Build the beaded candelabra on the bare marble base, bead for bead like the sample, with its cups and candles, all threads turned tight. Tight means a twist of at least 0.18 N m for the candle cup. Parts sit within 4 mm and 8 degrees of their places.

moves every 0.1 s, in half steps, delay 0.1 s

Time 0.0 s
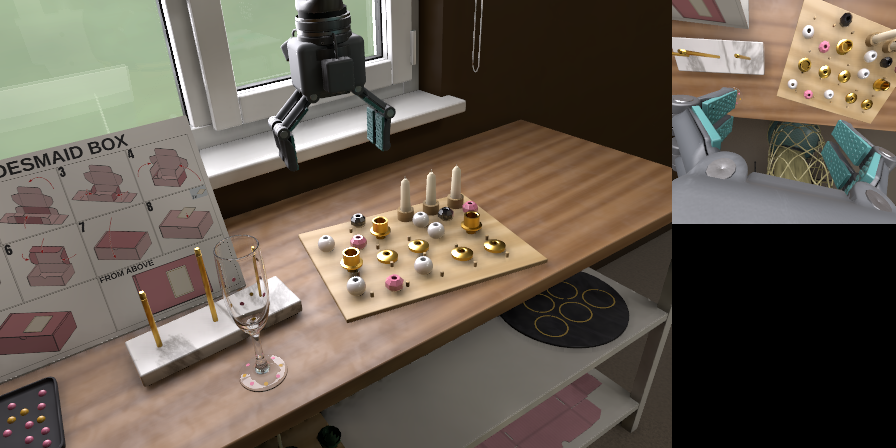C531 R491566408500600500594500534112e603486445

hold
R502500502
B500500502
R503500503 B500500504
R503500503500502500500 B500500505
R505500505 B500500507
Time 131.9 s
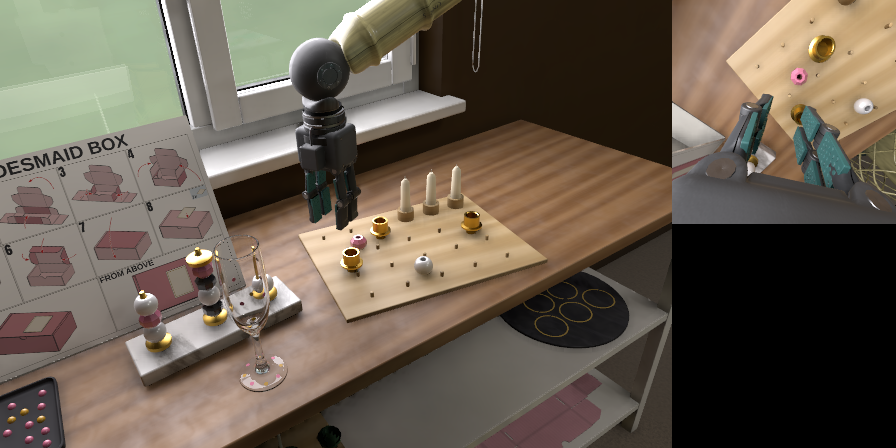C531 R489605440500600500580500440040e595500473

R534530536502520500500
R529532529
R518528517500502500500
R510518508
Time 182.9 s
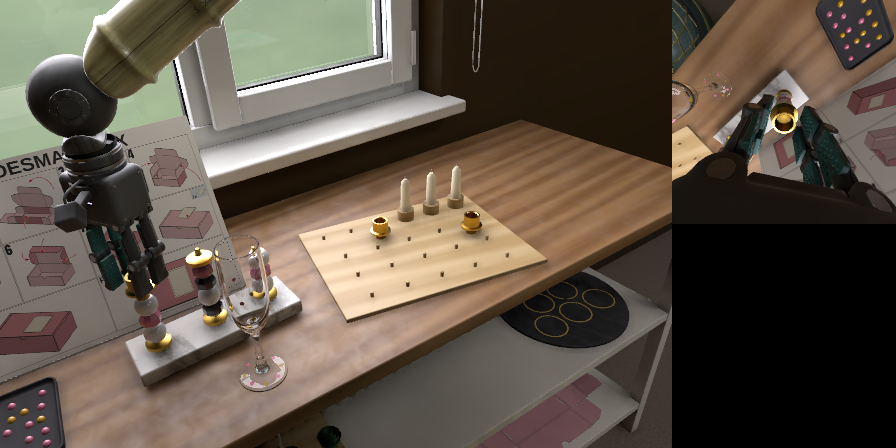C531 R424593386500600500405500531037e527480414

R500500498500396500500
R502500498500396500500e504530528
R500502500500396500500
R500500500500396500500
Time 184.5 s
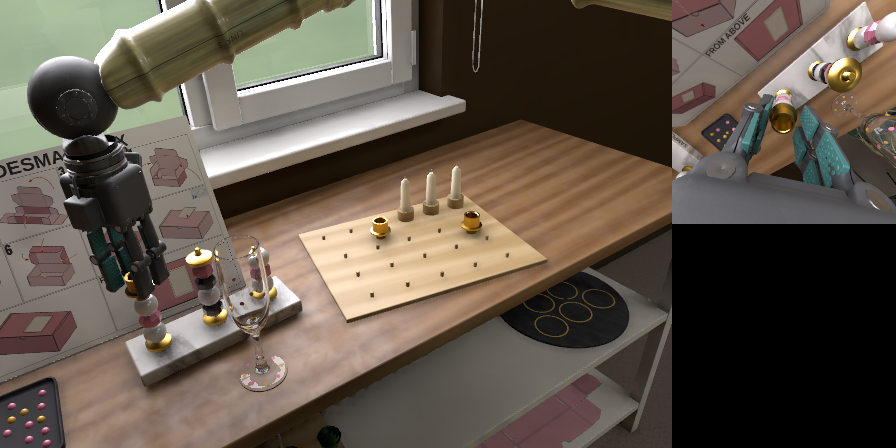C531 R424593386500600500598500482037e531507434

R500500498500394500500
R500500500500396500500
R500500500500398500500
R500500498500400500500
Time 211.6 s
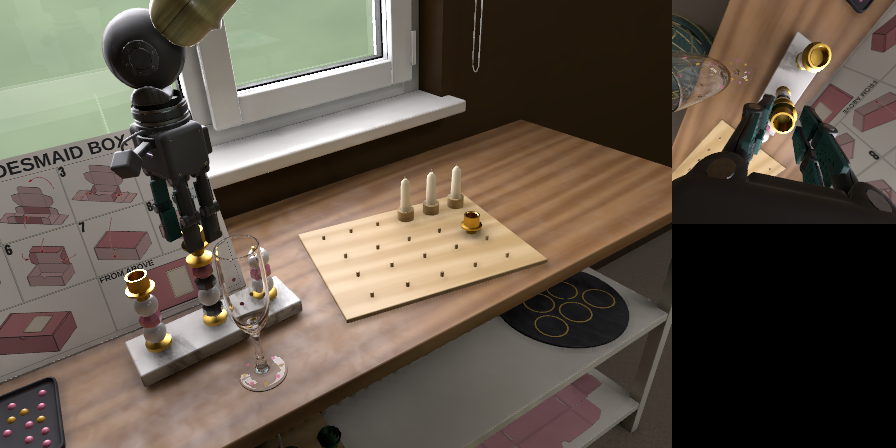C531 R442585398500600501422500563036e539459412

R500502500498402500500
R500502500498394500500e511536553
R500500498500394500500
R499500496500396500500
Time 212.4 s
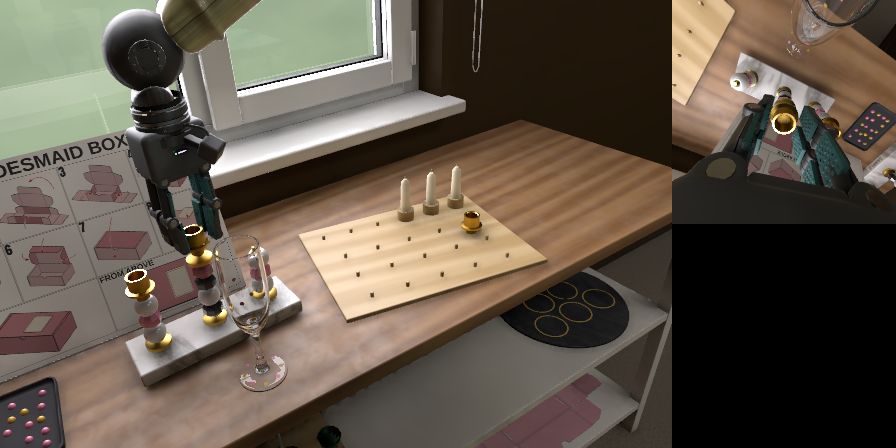C531 R442585398500600500434500424036e544475432

R500500498500396500500
R502502498498394500500
R502502500498396498500e505532523
R500500500500396500500
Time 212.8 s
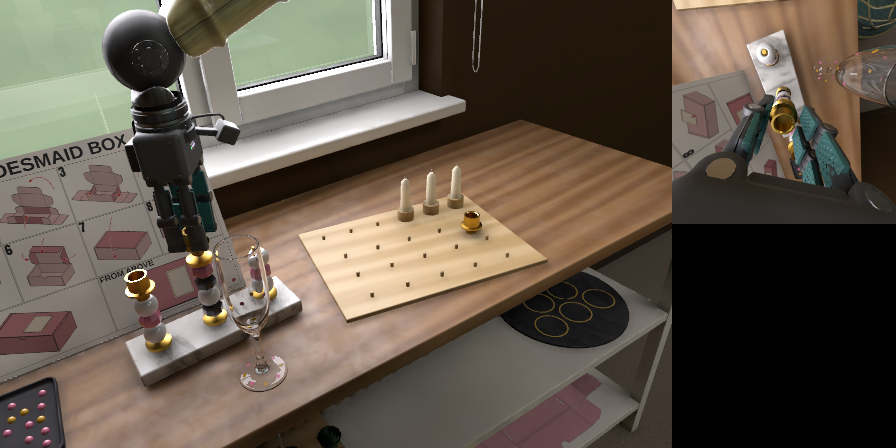C531 R442585398500600500518500402036e546485440

R500500498500396500500
R500500498500396500500
R500500500500394500500
R500500500500396500500
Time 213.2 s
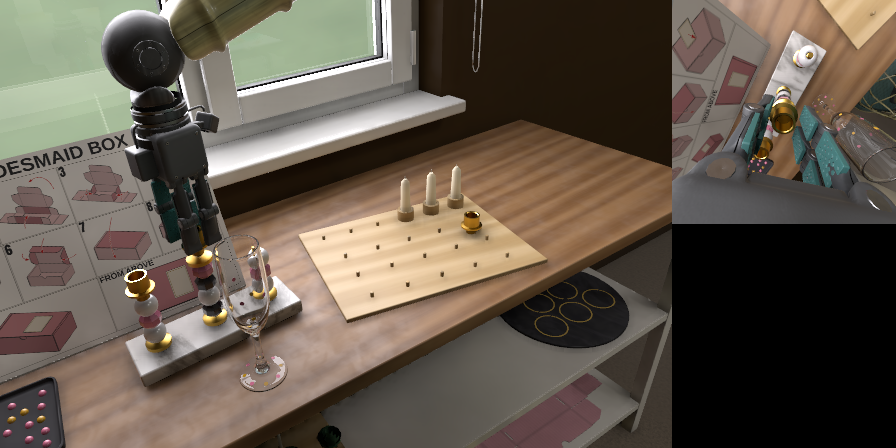C531 R442585398500600500583500444036e546492445

R502500498500396500500
R500500498500394500500
R500502500500396500500
R500500500500396500500
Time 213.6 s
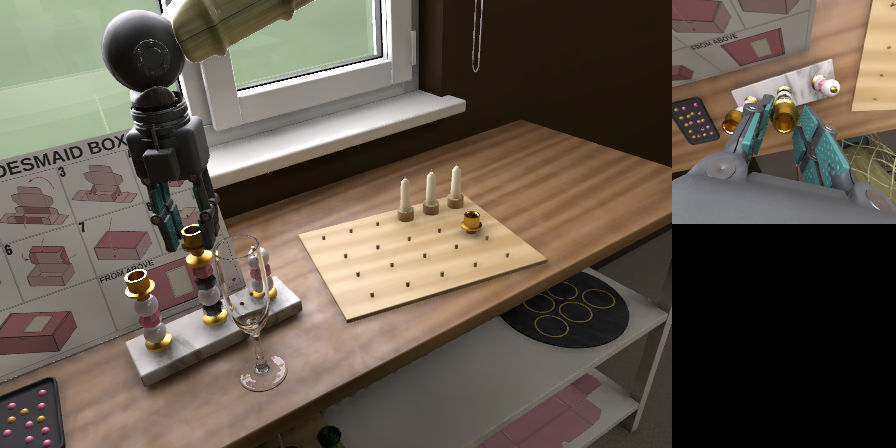C531 R442585398500600500598500520036e547498448

R500500498500394500500
R500500498500396500500
R500500500500398500500
R500500500500400500500
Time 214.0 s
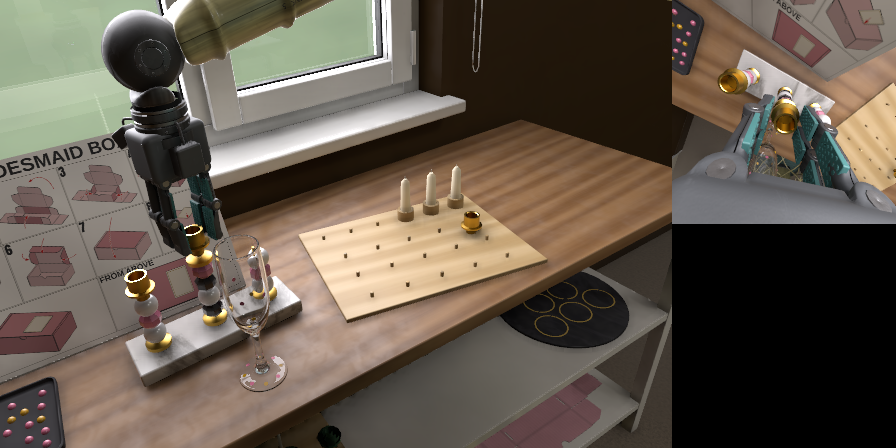C531 R442585398500600500555500584036e547504450

R502500498500400500500
R500500500500400500500
R500500500500422500500
R500500498500462500500
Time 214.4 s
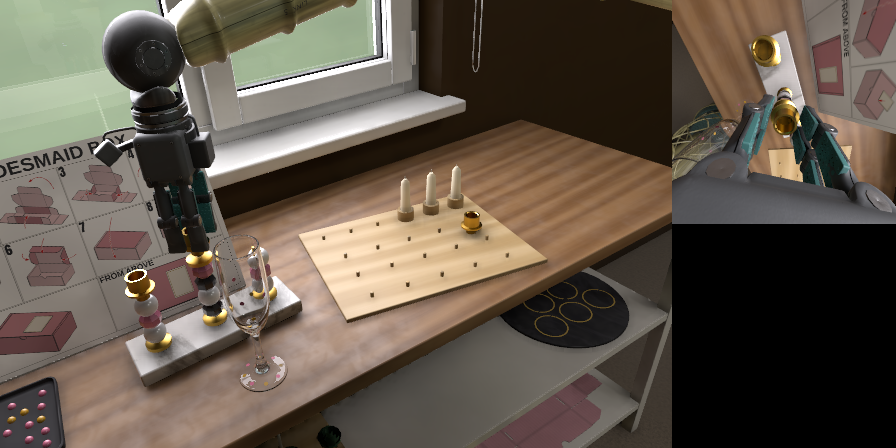C531 R442585398500600500493500600036e548507451

hold
hold
R500500500500502500474
hold
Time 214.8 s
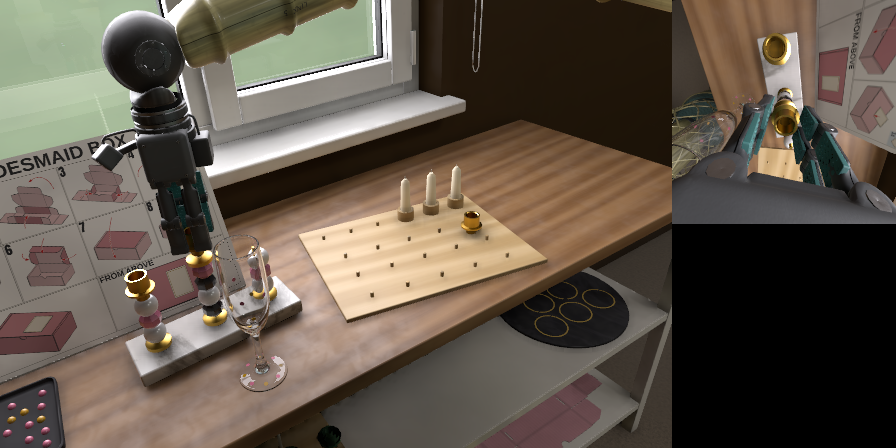C531 R442585398500600500484500599036e548508451

hold
hold
R502498498500522500500
R502498498500562500500
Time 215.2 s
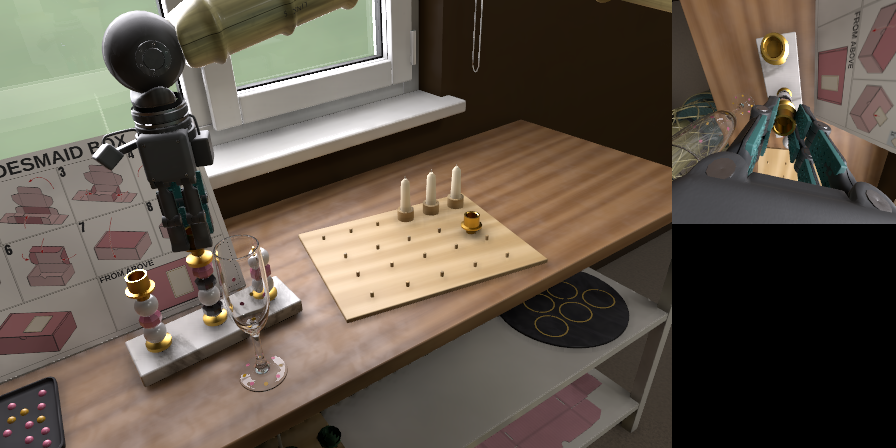C531 R442585398500600500491500600024e548507451

R502498498500592498500
R502498498500600498500
R502498498502602498500
R501498496502604498500
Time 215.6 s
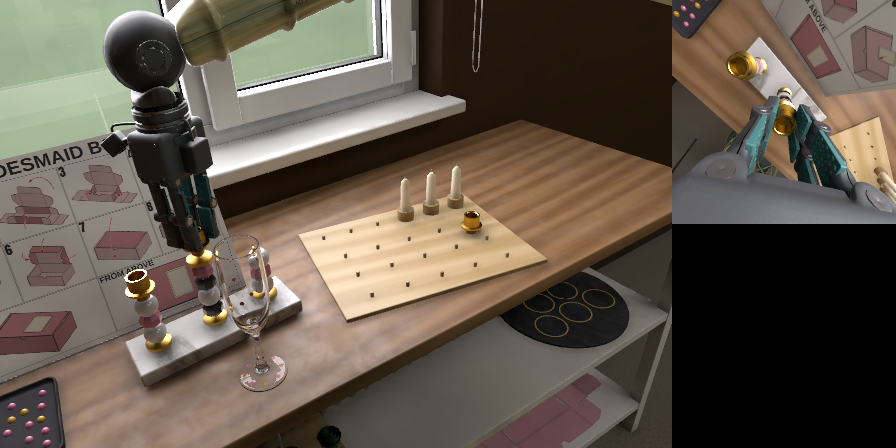C531 R442585398500600500558500582024e548503450

R501498496500606498500
R501498496500608498500
R501498496500608498500
R499498496500606498500
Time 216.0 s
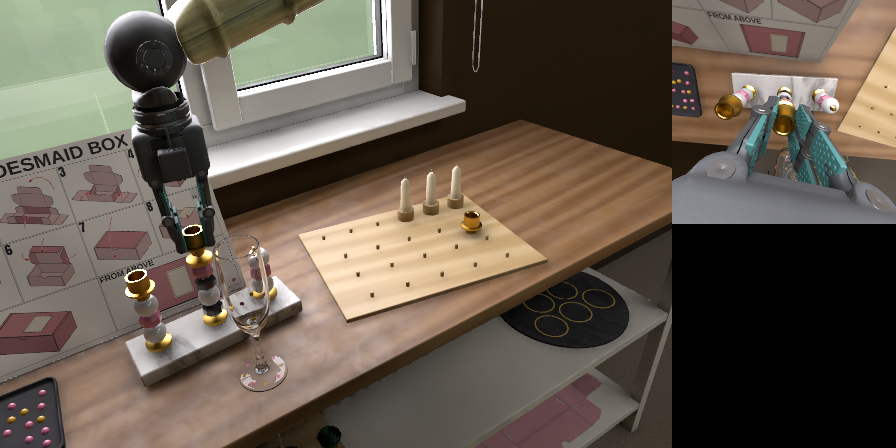C531 R442585398499600500599501515024e547498448

R499498496500606498500
R499498496502606498500
R499498496500608498500
R499498496500608500500
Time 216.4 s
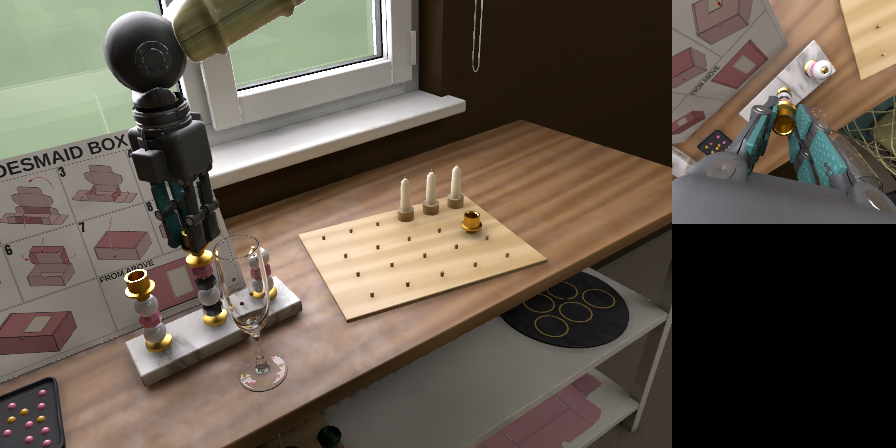C531 R442585398500600500585500448024e547494445

R499498496500606500500
R499498496500606500500
R497498497500606500500
R498498498500606500500
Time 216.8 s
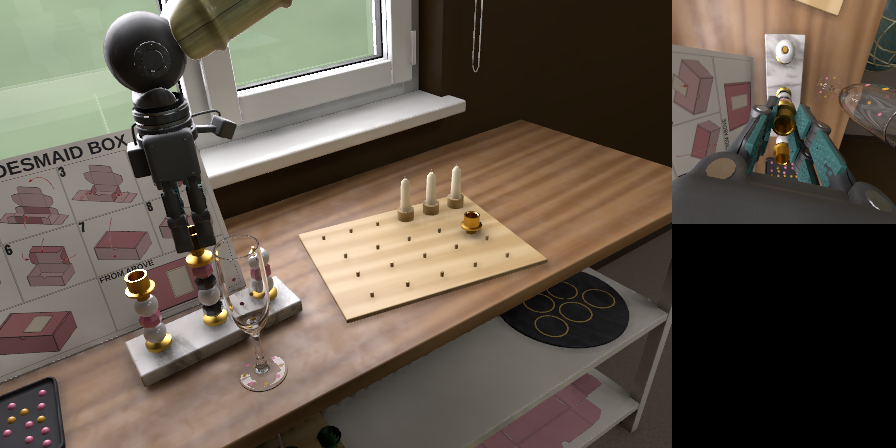C531 R442585398500600500523500403024e546487442

R498498498500606500500e494460471
R498498498500606500500
R498498498500606500500
R498498498500608500500
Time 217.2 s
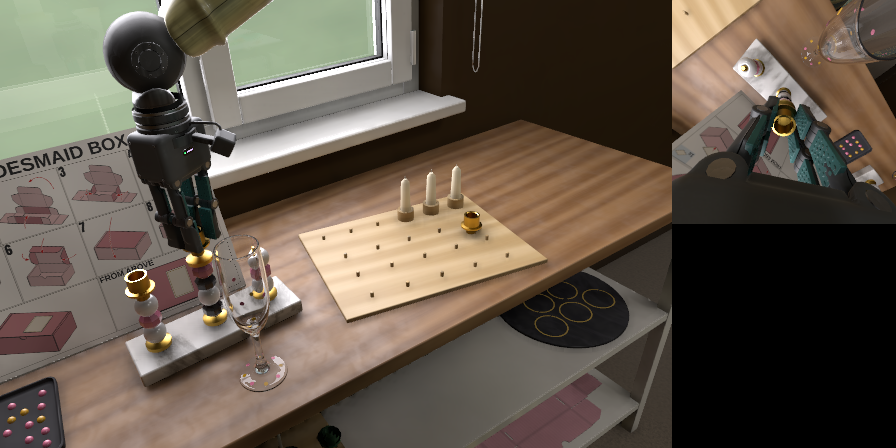C531 R442586398500600500438500422024e544477434

R498496500500606500500
R498496500502604500500e490456455
R498496500502606500500
R498496500502606500500
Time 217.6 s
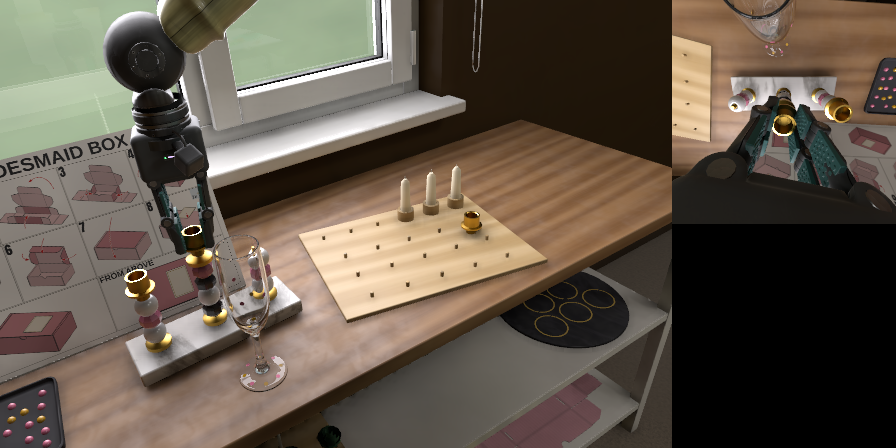C531 R442586398500600499400500490024e542469426

R498496500502604500500
R498496500502604500500
R500496500502590500500e487462441
R500496500502548500500
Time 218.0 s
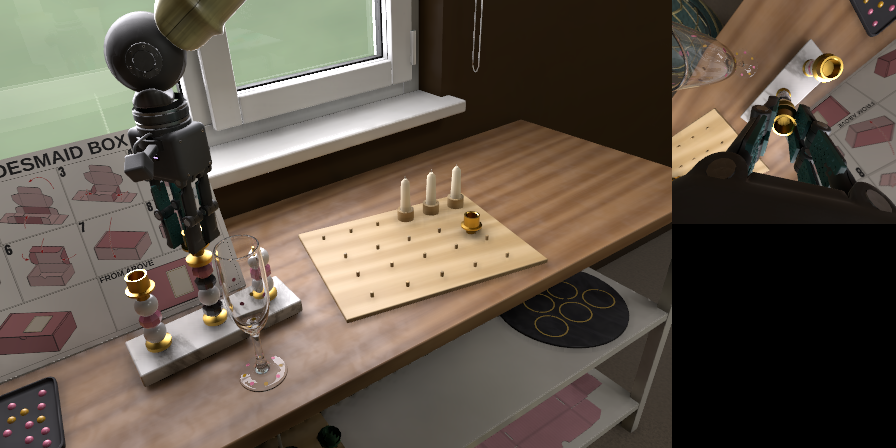C531 R442586398500600499421500561024e540461415

R500496502502514500500
hold
hold
R500500500500500500500
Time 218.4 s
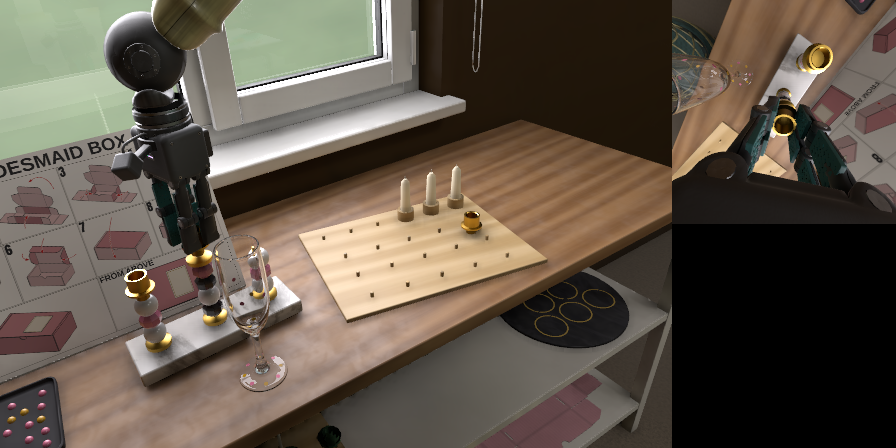C531 R442586398500600499425500566024e539460414

hold
hold
hold
R500500500500500500500
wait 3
R500500500500500500513
